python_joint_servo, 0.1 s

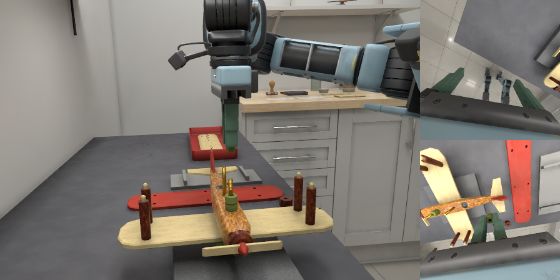R joints 136 52 -87 109 -78 100 73, 482 -252 162, 0 -1 -100, -24 -97 0, 15. L joints 145 41 -90 112 -68 97 -108, 445 169 203, 0 0 -100, 0 -100 0, 110. Torso joints 324. Base. Camera 713 254 288, -35 -91 -22, -93 36 -3
right.servo_j([2.367, 0.901, -1.511, 1.909, -1.362, 1.750, 1.273])
right.gripper.move(0.015)
left.servo_j([2.536, 0.724, -1.568, 1.963, -1.194, 1.698, -1.876])
left.gripper.move(0.110)
torso.move(0.324)
base.move(0.000, 0.000, 0.000)

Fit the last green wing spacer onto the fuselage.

right.servo_j([2.388, 0.749, -1.528, 1.803, -1.350, 1.733, 1.319])
right.gripper.move(0.010)
